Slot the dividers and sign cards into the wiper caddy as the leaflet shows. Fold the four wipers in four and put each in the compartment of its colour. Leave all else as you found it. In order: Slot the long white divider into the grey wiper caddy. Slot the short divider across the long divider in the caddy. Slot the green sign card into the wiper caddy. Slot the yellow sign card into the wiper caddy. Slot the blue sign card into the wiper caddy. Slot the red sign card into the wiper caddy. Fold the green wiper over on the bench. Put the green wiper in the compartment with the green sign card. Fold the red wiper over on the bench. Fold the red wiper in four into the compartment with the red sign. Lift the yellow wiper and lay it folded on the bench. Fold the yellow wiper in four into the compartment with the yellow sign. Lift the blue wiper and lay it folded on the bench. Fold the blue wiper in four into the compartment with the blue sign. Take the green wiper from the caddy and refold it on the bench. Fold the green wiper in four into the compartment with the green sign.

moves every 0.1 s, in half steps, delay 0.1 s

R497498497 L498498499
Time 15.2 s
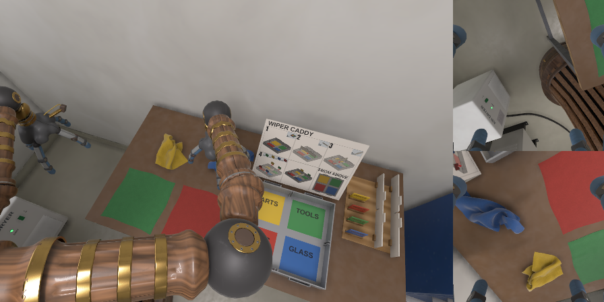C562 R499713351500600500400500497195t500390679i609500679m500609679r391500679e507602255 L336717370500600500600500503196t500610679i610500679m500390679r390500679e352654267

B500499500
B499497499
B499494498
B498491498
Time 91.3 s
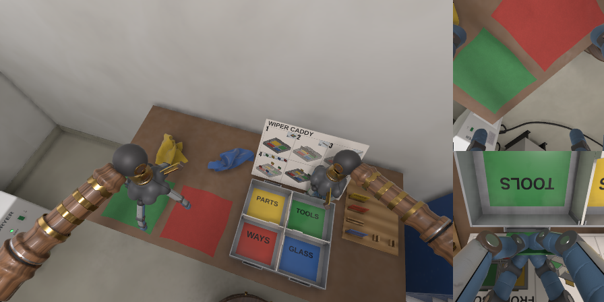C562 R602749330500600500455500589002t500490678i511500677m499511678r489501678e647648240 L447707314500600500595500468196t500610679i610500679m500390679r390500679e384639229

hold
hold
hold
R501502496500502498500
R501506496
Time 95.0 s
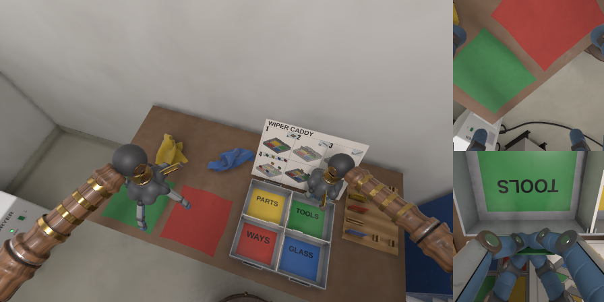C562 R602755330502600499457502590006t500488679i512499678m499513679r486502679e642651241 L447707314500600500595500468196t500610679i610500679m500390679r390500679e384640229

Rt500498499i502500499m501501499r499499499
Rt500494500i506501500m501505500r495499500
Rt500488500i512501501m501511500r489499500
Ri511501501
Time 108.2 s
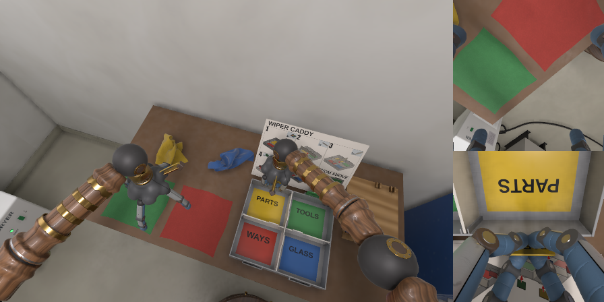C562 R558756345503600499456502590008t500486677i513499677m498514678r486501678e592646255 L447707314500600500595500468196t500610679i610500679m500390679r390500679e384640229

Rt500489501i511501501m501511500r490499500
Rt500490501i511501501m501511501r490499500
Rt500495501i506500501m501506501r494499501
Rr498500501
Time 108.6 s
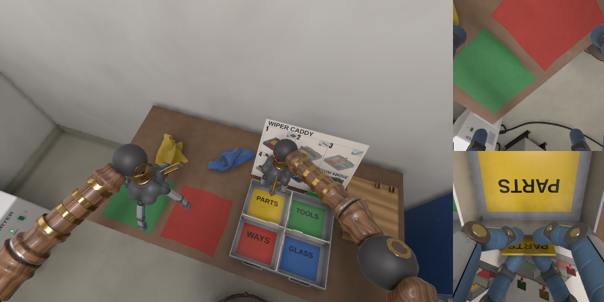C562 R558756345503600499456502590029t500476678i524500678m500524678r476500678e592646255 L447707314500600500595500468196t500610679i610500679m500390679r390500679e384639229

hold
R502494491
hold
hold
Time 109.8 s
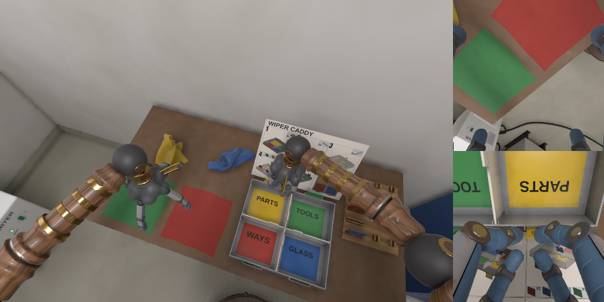C562 R569742338503600500456501590028t500476679i524500679m500524679r476500679e622644253 L447707314500600500595500468196t500610679i610500679m500390679r390500679e384640229

R576504447
R576504447499500502500e578512463
R576504447e575508462
R576506447e569510459
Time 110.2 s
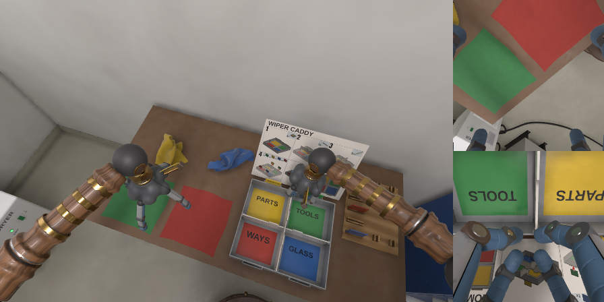C562 R586743327502600500456501590028t500476679i524500679m500524679r476500679e642647243 L447707314500600500595500468196t500610679i610500679m500390679r390500679e384640229

R576506447e562510457
R576504449e559508455
R574504450e559506453
R574504450e555506452
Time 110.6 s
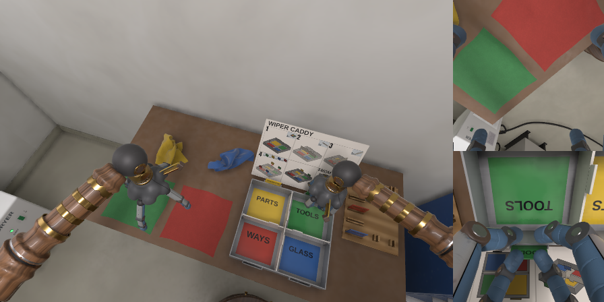C562 R602745316502600500456501590028t500476679i524500679m500524679r476500679e658649232 L447708314500600500595500468196t500610679i610500679m500390679r390500679e384640229

R575502452499500502500e552504451
R575504452e550502449
R576504449e547502448
R576504449e545500446
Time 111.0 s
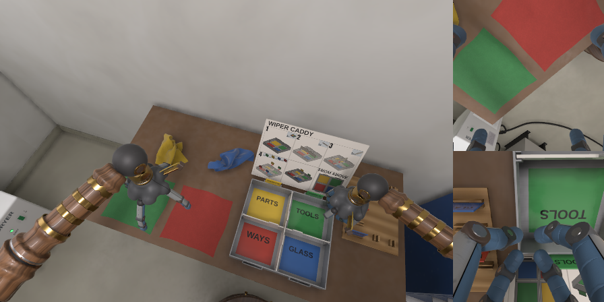C562 R619746306501600500456500590028t500476679i524500679m500524679r476500679e671650219 L447707314500600500595500468196t500610679i610500679m500390679r390500679e384640229

R574504450500500500500e543498447
R574504450e541498445
R574506450e536498444
R569514453e529500448
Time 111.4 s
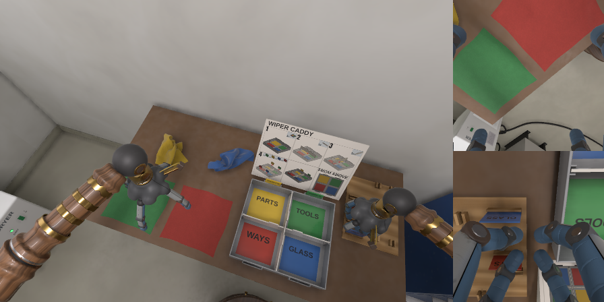C562 R636747295500600500456500590028t500476679i524500679m500524679r476500679e682649205 L447707314500600500595500468196t500610679i610500679m500390679r390500679e384639229

R548532466e511510469
R525550482e493520489
R509542494
R501526498
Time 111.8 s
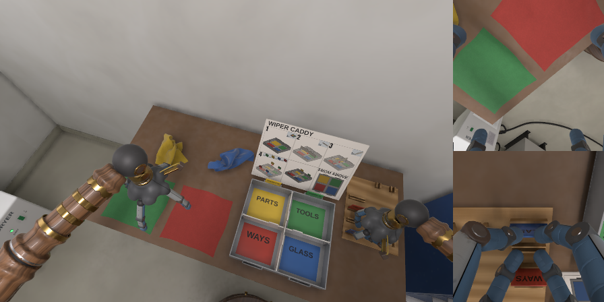C562 R643756291500600500456500590028t500476679i524500679m500524679r476500679e682652200 L447707314500600500595500468196t500610679i610500679m500390679r390500679e384639229

R501512498500500500500
R501502496
hold
hold
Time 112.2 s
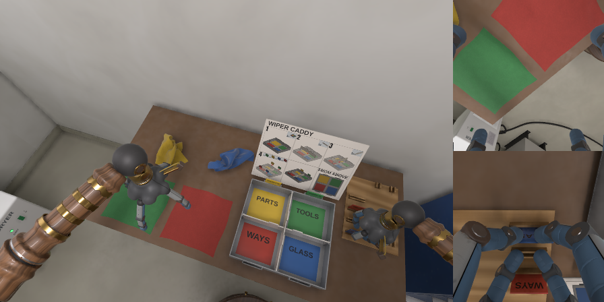C562 R643758291500600500456500590028t500476679i524500679m500524679r476500679e682653200 L447707314500600500595500468196t500610679i610500679m500390679r390500679e384639229

hold
hold
R500500500
R500502502
hold
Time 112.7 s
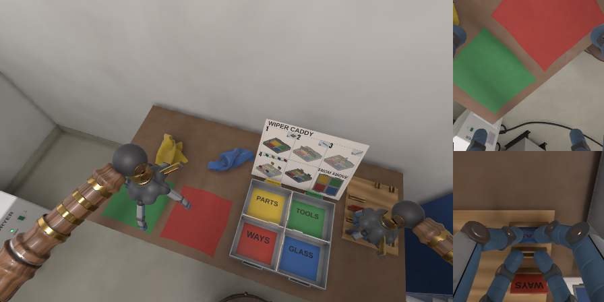C562 R643758292500600500456501590028t500476679i524500679m500524679r476500679e682653201 L447707314500600500595500468196t500610679i610500679m500390679r390500679e384639229

hold
R500498498
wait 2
R501502498
R501506498
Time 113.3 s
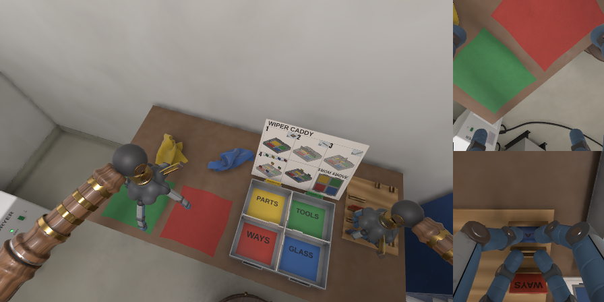C562 R643758292500600500456500590028t500476679i524500679m500524679r476500679e681654201 L447707314500600500595500468196t500610679i610500679m500390679r390500679e384639229

R499510496
R499514496
R499518496
R499518496
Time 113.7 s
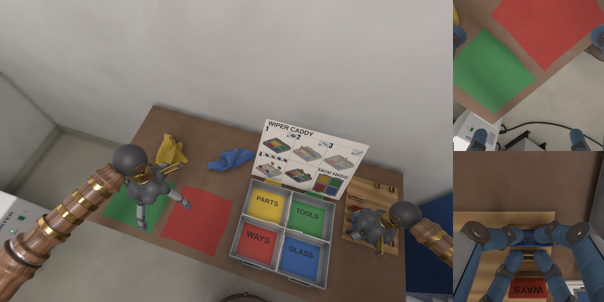C562 R642761292500600499456501590028t500476679i524500679m500524679r476500679e680655201 L447707314500600500595500468196t500610679i610500679m500390679r390500679e384639229

R501512498
R501506498502500501500
hold
hold
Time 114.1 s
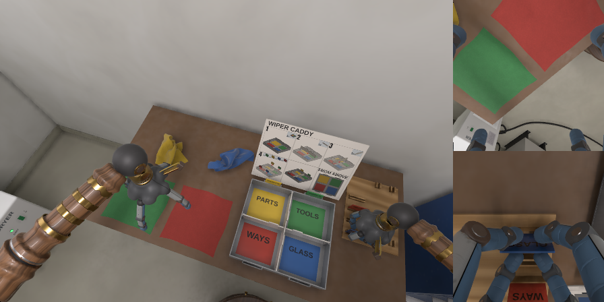C562 R642764291500600500456500590028t500476679i524500679m500524679r476500679e680657200 L447707314500600500595500468196t500610679i610500679m500390679r390500679e384639229

hold
Rt500503500i498500500m500498500r503500500
Rt500505500i496500500m500495500r505500500
Rt500505500i496500500
Rt500505500i495500500m500495500r505500500
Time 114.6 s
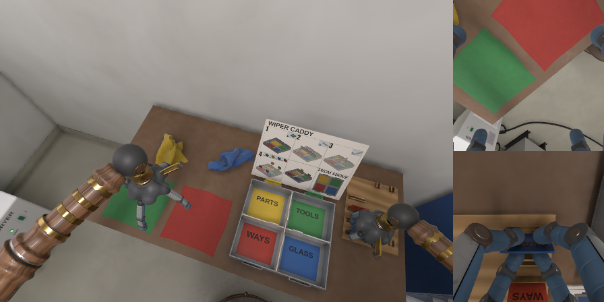C562 R642763292500600500456500590022t500480679i522500679m500521679r479500679e680657200 L447707314500600500595500468196t500610679i610500679m500390679r390500679e384639229

Rt500505500i495500500m500495500r505500500
Rt500505500i495500500m500495500r505500500
Rt500505500i495500500m500495500r506500500
Rt500505500i495500500m500495500r506500500
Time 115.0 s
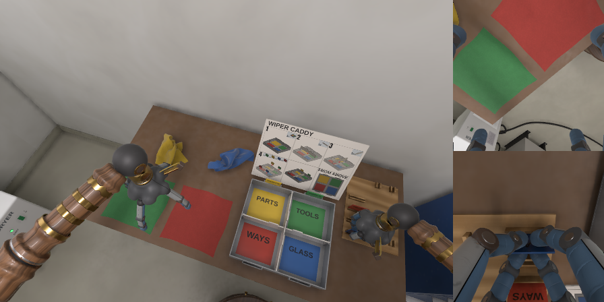C562 R642763291500600500456500590009t500486679i516500679m500515679r485500680e680657200 L447707314500600500595500468196t500610679i610500679m500390679r390500679e384639229

Rt500500499i495500500m500494500r501500500
Rt500502499i499500499m500498499r503499498
Rt500513493i484500490m500483489r519499489
Rt500524485i470501478m501469477r533499477
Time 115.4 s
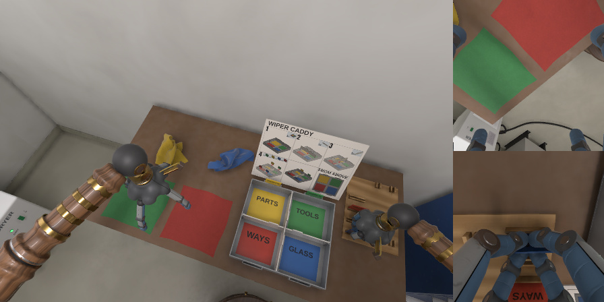C562 R642763292500600500456500590005t500488679i513499679m499513679r487501679e680657200 L447707314500600500595500468196t500610679i610500679m500390679r390500679e384639229

Rt500530478i461501468m501460467r542499466
hold
Ri463500470r540498467
Rt500527480i464500471r539498468
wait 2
R501490498
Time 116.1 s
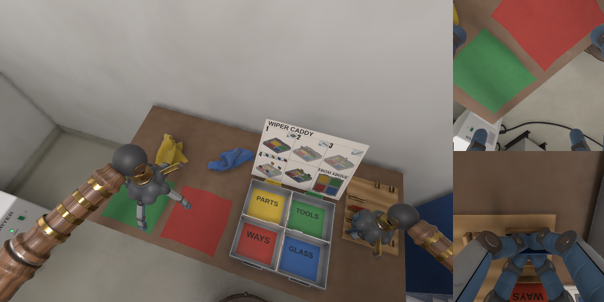C562 R642764291500600500456500590002t500490678i511500677m499511678r489501678e680657200 L447707314500600500595500468196t500610679i610500679m500390679r390500679e384639229

R501478498
R501460498e514478505
R501444498
R499432494
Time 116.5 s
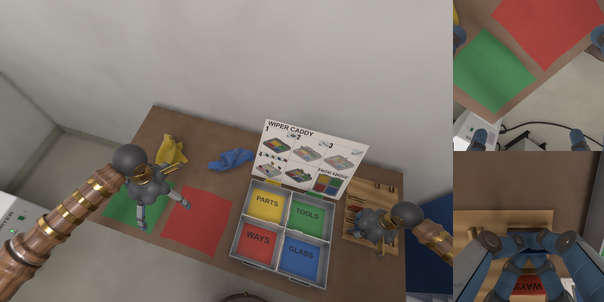C562 R642755292500600501456499590002t500490678i511499677m500511678r489501678e683652200 L447707314500600500595500468196t500610679i610500679m500390679r390500679e384640229

R492426492
R473438480
R453456468i464501471r539497468e506486501
R441478458e500498502
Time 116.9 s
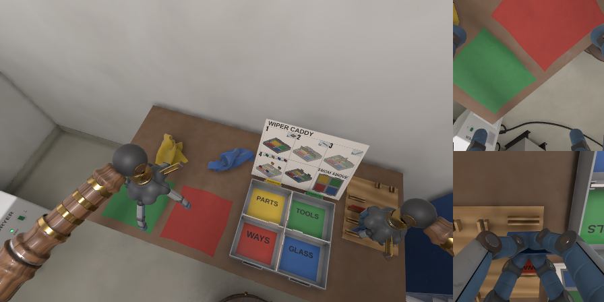C562 R636742288500600501456499590002t500490678i511499677m500511678r489501678e686648198 L447707314500600500595500468196t500610679i610500679m500390679r390500679e384639229

R434492456e494510501
R432500454
R434500454498498500500
R434498454
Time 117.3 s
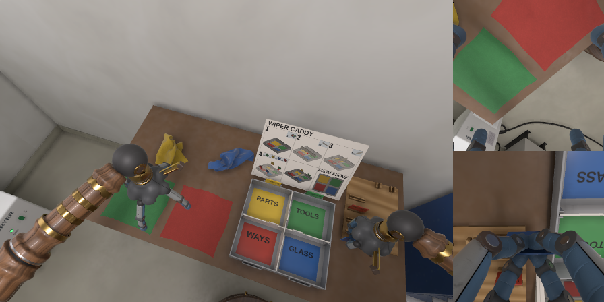C562 R622741278500600501456500590002t500490678i511499677m500511678r489501678e685651197 L447707314500600500595500468196t500610679i610500679m500390679r390500679e384640229

R434496454
R434498454
R434498456e484514512
R434498456r539496467
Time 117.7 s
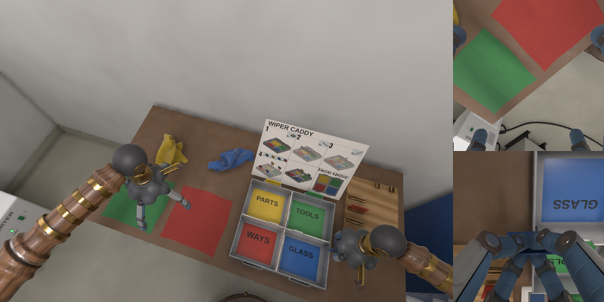C562 R607740268500600500456500590002t500490678i511499677m500511678r489501678e682655197 L447707314500600500595500468196t500610679i610500679m500390679r390500679e384639229

R434498454
R434498454
R434496454
R434496454
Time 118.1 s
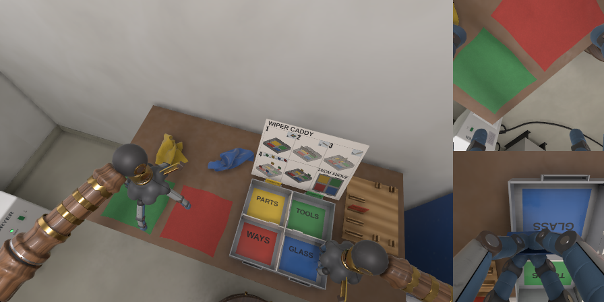C562 R591740258500600500456500590002t500490678i511499677m500511678r489501678e677660199 L447707314500600500595500468196t500610679i610500679m500390679r390500679e385639229

R434498456
R434502454e468522522
R439508459500498500500
R458528471
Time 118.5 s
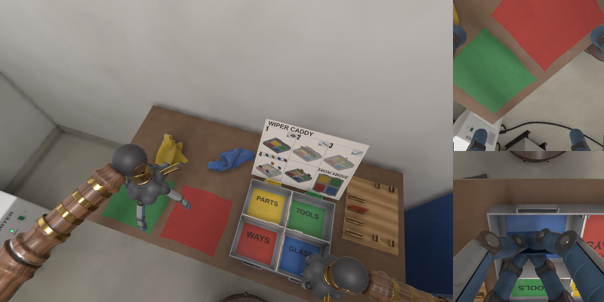C562 R577741249500600500455500589002t500490678i511499677m500511678r489501678e671666203 L447707314500600500595500468196t500610679i610500679m500390679r390500679e385639229

R482544484
R496538493t499528480i465502472r539495468
R501524496
R503510497
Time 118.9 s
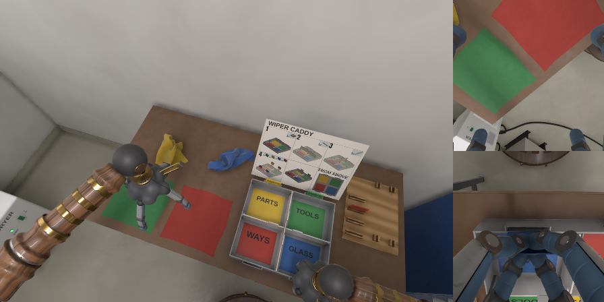C562 R574749247500600500455500589002t500490678i511500677m500511678r489501678e668669202 L447707314500600500595500468196t500610679i610500679m500390679r390500679e385639229

hold
hold
R500500498
R501502498502502500500
R501502496503504497500
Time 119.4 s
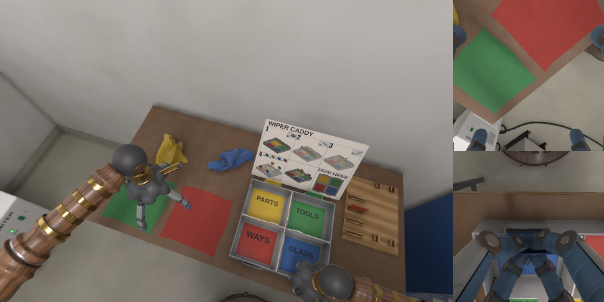C562 R574750247500600500455500589002t500490678i511500677m500511678r489501678e668669202 L447707314500600500595500468196t500610679i610500679m500390679r390500679e385639229

R501502496503504497500
R499502496503502497500
hold
R501502496
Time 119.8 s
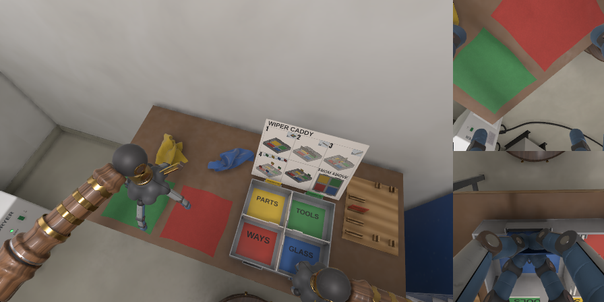C562 R574750247502600503457499590002t500490678i511500677m500511678r489501678e667670202 L447707314500600500595500468196t500610679i610500679m500390679r390500679e385639229

R501502498500502500500t499528480r539494468
R501504498
R501506498
R501508496
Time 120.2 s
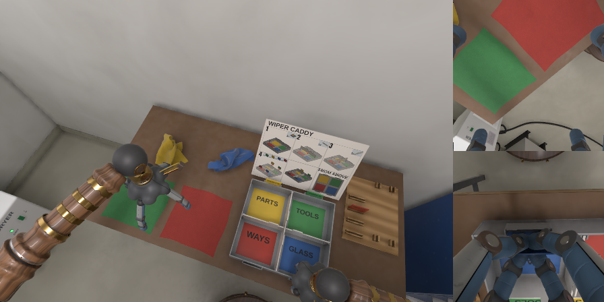C562 R574751247502600502458499591002t500490678i511499677m500511678r489501678e667671202 L447707314500600500595500468196t500610679i610500679m500390679r390500679e385639229

R501508498
R501508498
R501508498
R501508498
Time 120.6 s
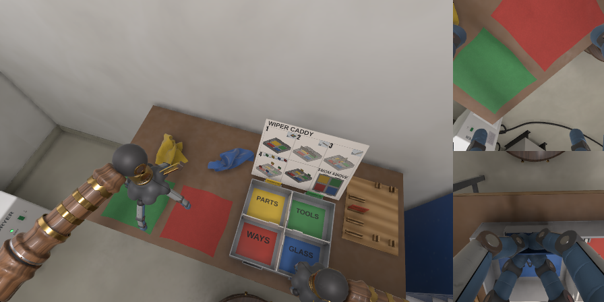C562 R574753247502600502458499591002t500490678i511499677m500511678r489501678e667671201 L447707314500600500595500468196t500610679i610500679m500390679r390500679e385639229

R501508498
R500508498
R500508498
R501504498t499528479r539493467
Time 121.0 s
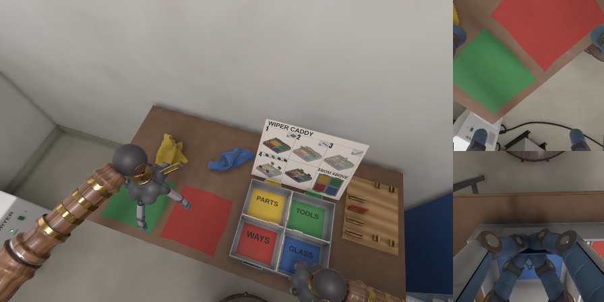C562 R574755247502600502458499591002t500490678i511499677m500511678r489501678e666672201 L447707314500600500595500468196t500610679i610500679m500390679r390500679e385639229

R501502498
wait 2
R501500498t499515491i481502488m501479486r522496486
Rt500500501i499500500m500499500r501500500
Rt500499500i501500500m500501500r499500500
R503500497t500499499i501500499m500501499r499500499
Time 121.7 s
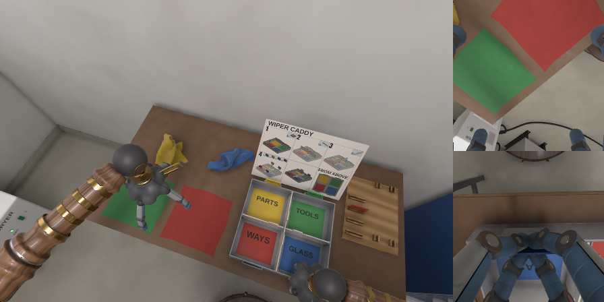C562 R574755247502600503458499591006t500488679i512499678m499513679r487502679e666672201 L447707314500600500595500468196t500610679i610500679m500390679r390500679e385639229

Rt500499499i501500499m501501499r499499499
Rt500498499i502500499m501502499r498499499
Rt500491500i510501501m501508500r491499500
Rt500487500i513501501m501512500r488498500
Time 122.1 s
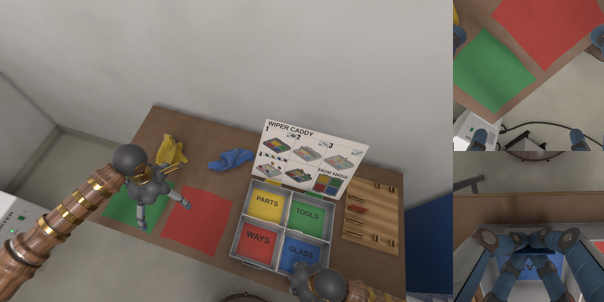C562 R574755247502600503458499591012t500484678i516499677m500516678r484501678e666672201 L447707314500600500595500468196t500610679i610500679m500390679r390500679e385639229

Rt500491500i510501501m500509500r491499500
Rt500497501i503500501m500504501r496499501
Rm500500501r500500501
R500490498t500501500
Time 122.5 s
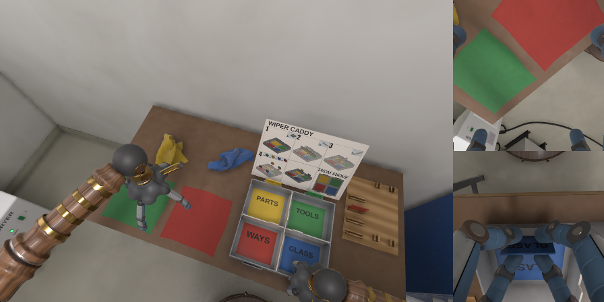C562 R574755247502600503458499591029t500476679i524500679m500525679r475500679e666672201 L447707314500600500595500468196t500610679i610500679m500390679r390500679e385639229

R501478498r501500500
R501460498
R507446503
R525452519e520472514
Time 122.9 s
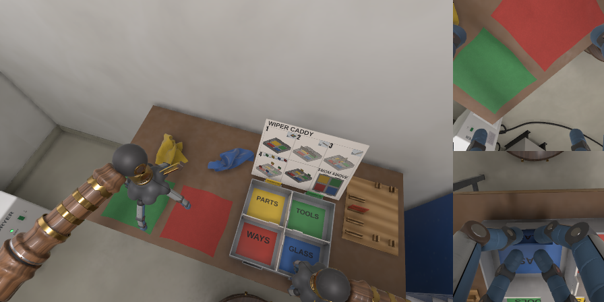C562 R575747247502600503458498591028t500476679i524500679m500524679r476500679e668670202 L447707314500600500595500468196t500610679i610500679m500390679r390500679e385639229

R546468539
R559486550
R564498553
R564502555500498500500
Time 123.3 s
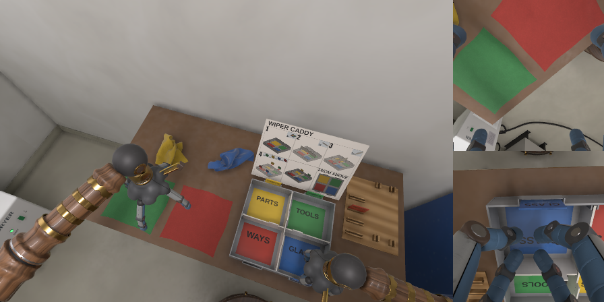C562 R586743258502600502458499591028t500476679i524500679m500524679r476500679e674663202 L447707314500600500595500468196t500610679i610500679m500390679r390500679e385640229

R564502555500498500500
R564504553
R564504553500500502500
R564502553e514476507
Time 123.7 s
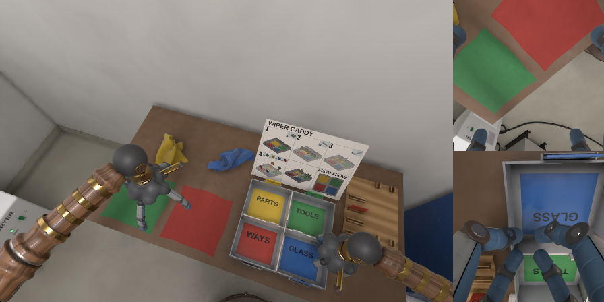C562 R600744271501600501457499590028t500476679i524500679m500524679r476500679e677659202 L447707314500600500595500468196t500610679i610500679m500390679r390500679e385639229

R564502553
R564504553500500500500
R564502555
R564502553
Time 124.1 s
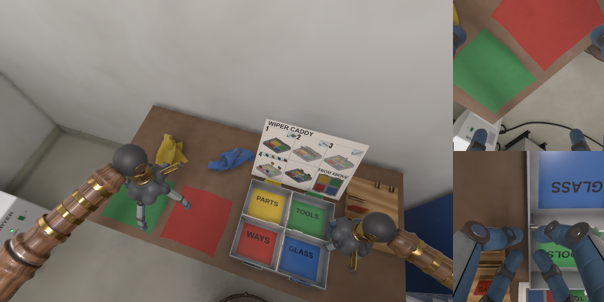C562 R612745282501600501457500590028t500476679i524500679m500524679r476500679e679655204 L447707314500600500595500468196t500610679i610500679m500390679r390500679e384640229

R564502553e500482518
R564502553e499480523
R564502553500500500500e495484524
R564504553e491488525
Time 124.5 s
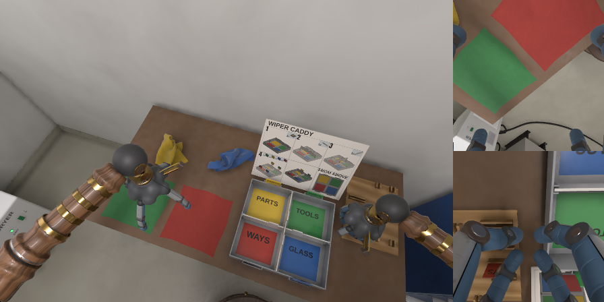C562 R628746296501600500457500590028t500476679i524500679m500524679r476500679e679650208 L447707314500600500595500468196t500610679i610500679m500390679r390500679e384640229

R564502553e490488527
R564502553502498500500e486488530
R562502555e483488533
R563506551e480490536
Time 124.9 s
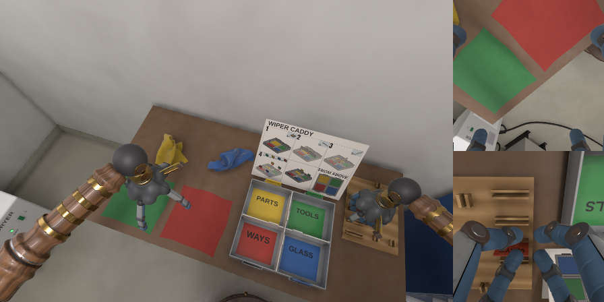C562 R642747309500600500456500590028t500476679i524500679m500524679r476500679e676648215 L447707314500600500595500468196t500610679i610500679m500390679r390500679e384639229

R558514548e474496537
R538532532500500500500e468508530
R519546512e470520519
R506542501e476520512
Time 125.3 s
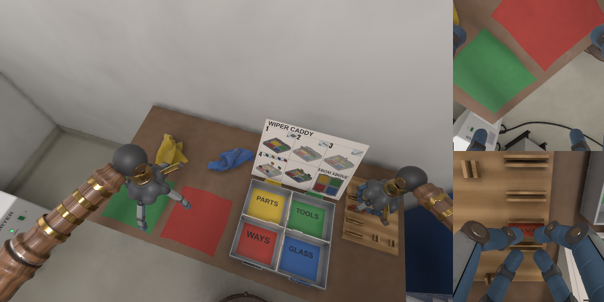C562 R651754317500600499456501590028t500476679i524500679m500524679r476500679e670649221 L447708314500600500595500468196t500610679i610500679m500390679r390500679e384640229

R501526498e485510506
R499510496
hold
hold
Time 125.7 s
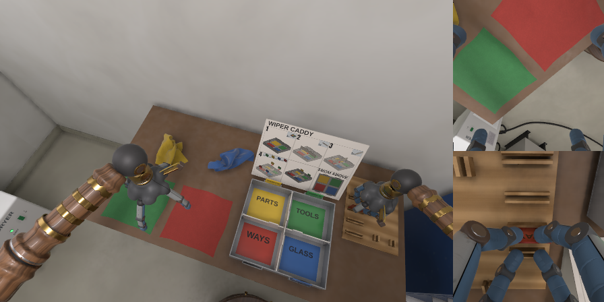C562 R651758317500600499456501590028t500476679i524500679m500524679r476500679e669650221 L447707314500600500595500468196t500610679i610500679m500390679r390500679e384639229

hold
R501502498
R501506498
R501512496
R501516496502502501500
